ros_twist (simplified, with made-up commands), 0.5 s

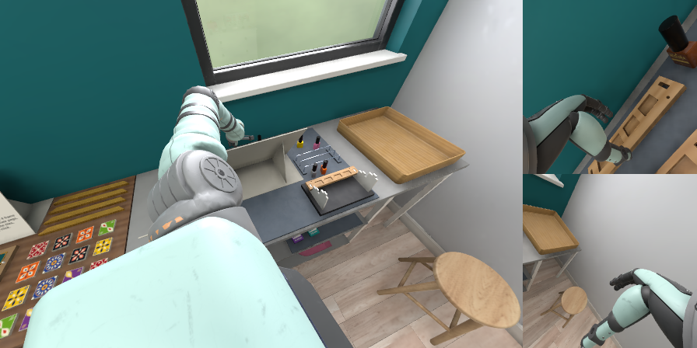R 494 -199 558, 0 0 -100, 100 0 0, 81, tips 13 -10 103, 18 89 104, 3 90 105. L 258 773 54, -17 3 -99, -18 -98 0, 56, tips 13 -5 105, 18 -73 105, 3 -73 106. Base. Head 60 48. Camera 66 70 668, 28 58 -76, 86 -50 -6

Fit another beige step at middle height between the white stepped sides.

right_twist: {linear: {x: 0.000, y: 0.000, z: 0.000}, angular: {x: 0.00, y: 0.00, z: 0.00}}
right_gripper: {position: 0.081}
right_thumb: {thumb_x: 0.000, thumb_y: 0.000, thumb_z: 0.000}
right_index: {index_x: 0.000, index_y: 0.000, index_z: 0.000}
right_middle: {middle_x: 0.000, middle_y: 0.000, middle_z: 0.000}
left_twist: {linear: {x: 0.001, y: -0.002, z: -0.056}, angular: {x: 0.00, y: 0.00, z: 0.02}}
left_gripper: {position: 0.056}
left_thumb: {thumb_x: 0.000, thumb_y: 0.000, thumb_z: 0.000}
left_index: {index_x: 0.000, index_y: 0.000, index_z: 0.000}
left_middle: {middle_x: 0.000, middle_y: 0.000, middle_z: 0.000}
cmd_vel: {linear: {x: 0.000, y: 0.000}, angular: {z: 0.000}}
head: {pan: 0.00, tilt: 0.00}
